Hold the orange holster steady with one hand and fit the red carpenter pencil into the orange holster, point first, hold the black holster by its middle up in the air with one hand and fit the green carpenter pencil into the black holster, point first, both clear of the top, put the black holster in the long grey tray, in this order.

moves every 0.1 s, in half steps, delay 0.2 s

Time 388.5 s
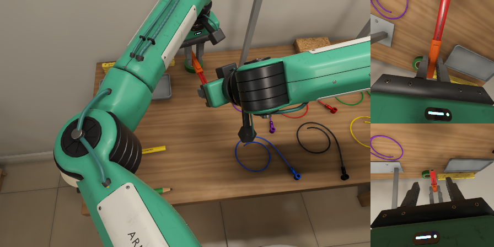C560 R517613342473576559409500458059e620550310 L503623371500600499406500466018e468578286

R542482444500448500500 L482512473487550498500
R533490455499460502500 L475516469488560499500
R523494470499472502500 L472520467493566500500
R511498483500486500500 L471520464496570502500
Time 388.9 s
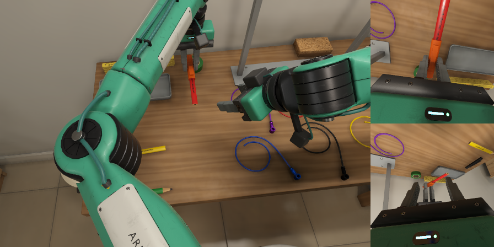C560 R526608330454576546430500429059e639546313 L499626367500599490400500496018e468578286

L472520467499570502500e471502476
L473520468499570502500e472502477
L473520468498572499500e470504473
L473520468498572499500e470506470
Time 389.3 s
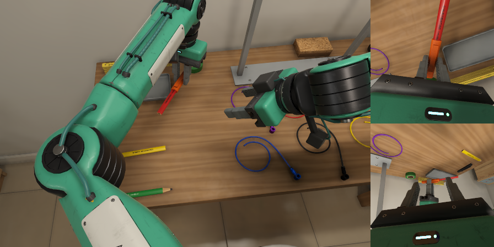C560 R527608327450576542436500423059e645546314 L493631360494599489411500546018e462580281

L472518469500570500500e470502470
L472520469500572500500
L473520468501570498500
L475520469501570496500
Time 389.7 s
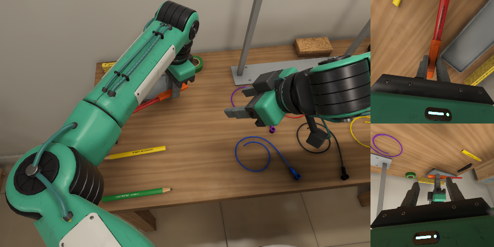C560 R527607328450576542436500423059e645546314 L487635353489599493448500585018e455580274

L477520470501570491500
L480522472501564488500
L485526473502556487500
L492530480499540490500
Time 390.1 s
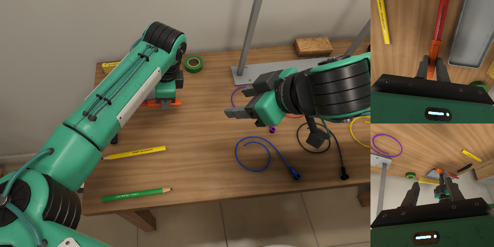C560 R527607328450576542436500423059e645546314 L481640347492600500497500600018e447582265

L494532487498526492500
L497530493498514496500
L499524497e502504501
L502514497
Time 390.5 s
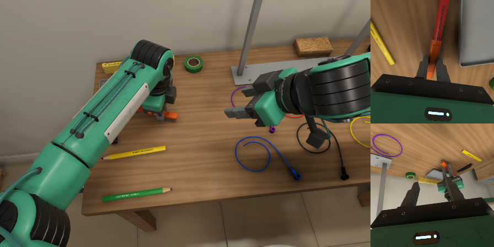C560 R527608328450576542436500423059e645546314 L479647344500600500524500597018e443585259

L501504498
hold
hold
hold
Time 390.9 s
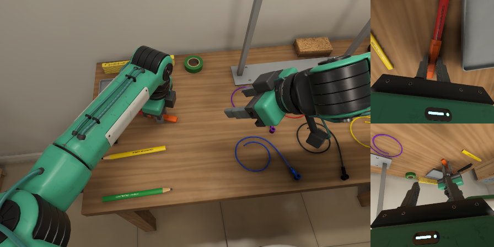C560 R527607328450576542436500423059e645546314 L479651343499600500525500597018e443585258

L503498499502500501515
hold
hold
L502498497
L502492497
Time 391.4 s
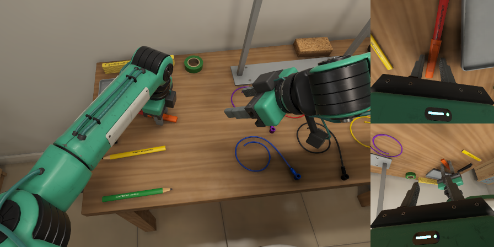C560 R527607328450576542436500423059e645546314 L479651344499600501525500597033e443585259

L501482498
L502466494500500500522
L502450487500498500500
L499440468500494500526
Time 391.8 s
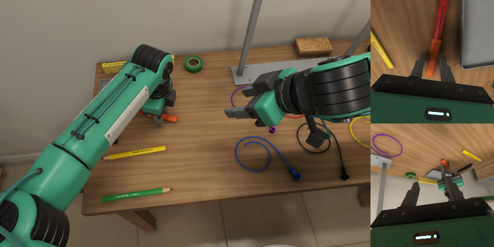C560 R527608328450576542436500423059e645546314 L479648343499600501525500597033e443585258

L496440445500490500500
L496450420500484500500
L495462403500480500500
L494472395498478499500e462480417
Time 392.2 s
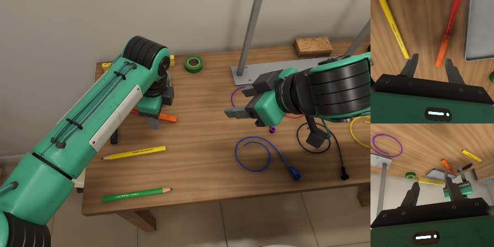C560 R527608328450576542436500423059e645546314 L478637335499600501519499598060e439581253

L492480389498478499500
L496490391498478499500
L495500396498480499500
L495510407498480499500
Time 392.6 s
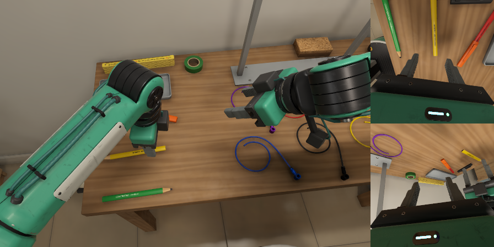C560 R527607328450576542436500423059e645546314 L477631312499600501503499600060e431577235

L496518416498482499500
L497518433498486499500
L500512454500492500500
L501506474500496500500
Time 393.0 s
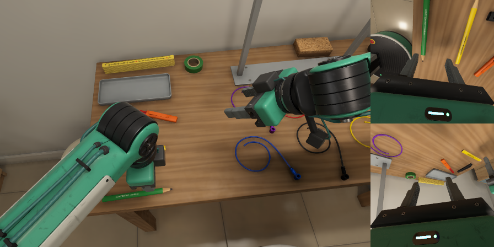C560 R527608327450576542436500423059e645546314 L476634293500600501489499599060e427575217

hold
hold
hold
hold
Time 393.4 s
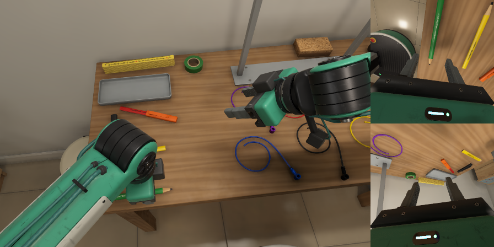C560 R527608328450576542436500423059e645546314 L475635289500600501487499599060e426574210

hold
L501498498
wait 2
L501506498500498500479
L501516498500498500470
L503530499
L504538501498500499500
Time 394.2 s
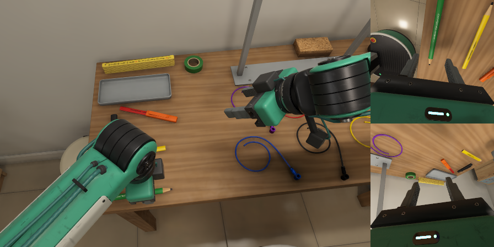C560 R527608328450576542436500423059e645546314 L475636289500600501486499599050e426574211

L504542501
L503540499500498500500
L503532499
L503522499
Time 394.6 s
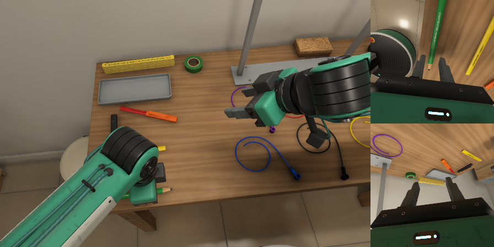C560 R527608328450576542436500423059e645546314 L475644289501600500486501599030e426575212

L501514498
L501510498
hold
hold
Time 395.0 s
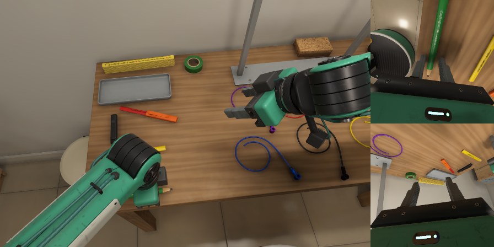C560 R527608328450576542436500423059e645546314 L475650289500600500485500599030e427577213

L501502498500500500470
hold
hold
hold
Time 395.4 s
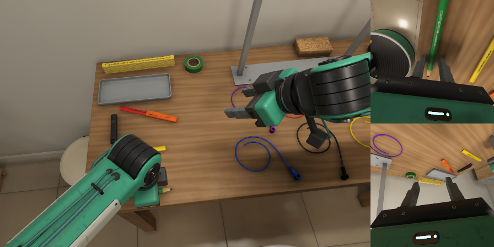C560 R527607327450576542436500423059e645546314 L475650289500600500485500599030e427577213

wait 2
L503490499
L503474502500496500500
L508454513500484500500
L515442527500468500500
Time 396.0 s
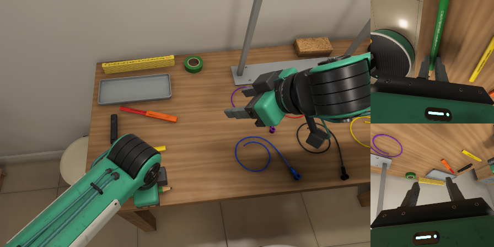C560 R527608328450576542436500423059e645546314 L476649289500600500485500599013e427577213

L523444542499452502500e506500552
L528452552499440502500e510500567
L530460559500432500500
L530468559500430500500
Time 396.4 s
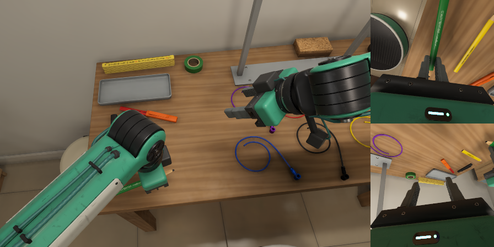C560 R527607327450576542436500423059e645546314 L479638297500600500458500591013e427576219

L532472560500430500500
L532472560502430501500
L532472560502430501500
L532472560502430501500
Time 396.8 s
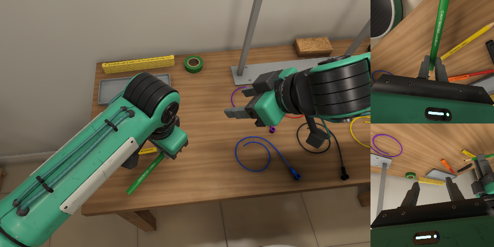C560 R527607328450576542436500423059e645546314 L484632308501600499422501563013e431577233

L530472559500430500500e529498565
L530472559500430500500e532494564
L530472559502430501500e534496564
L532474560502430501500e537498563
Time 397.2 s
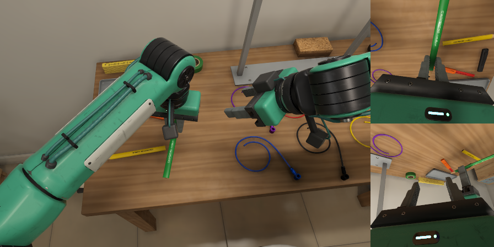C560 R527607328450576542436500423059e645546314 L491627322500600499401500515013e436578248

L532480560502432501500e536494558
L530486559503432499500
L530494556503432499500
L528500552502438501500
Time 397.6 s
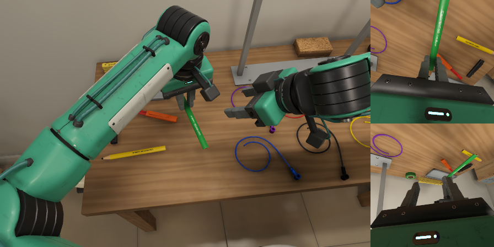C560 R527608328450576542436500423059e645546314 L497622335500600499407500464013e443577261

L522502539502454501500
L515500524500470500500
L508498510501484498500
hold
